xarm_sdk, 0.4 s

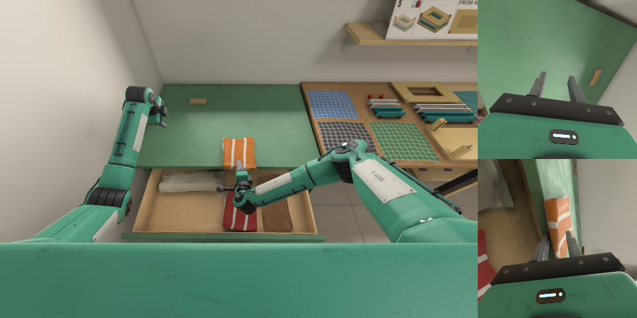R 576 2 794, 94 12 -30, 31 0 95, 35. L 759 346 909, 42 -1 -91, 91 -1 42, 45. Base. Head 0 55. Camera 128 1 1503, 57 0 -82, 0 -100 0
right.set_servo_cartesian([576.4, 2.3, 793.8, 107.7, -2.3, 96.7])
right.set_gripper_position(268)
left.set_servo_cartesian([759.4, 345.6, 908.8, 155.4, 0.1, 89.5])
left.set_gripper_position(347)
base.move(0.0, 0.0, 0.0)
head.move(0.0, 55.1)

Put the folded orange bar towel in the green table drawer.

right.set_servo_cartesian([576.3, 1.7, 793.4, 107.9, -2.3, 96.6])
right.set_gripper_position(233)
left.set_servo_cartesian([759.4, 345.8, 908.8, 155.4, 0.1, 89.5])
base.move(-0.2, 0.1, 0.0)
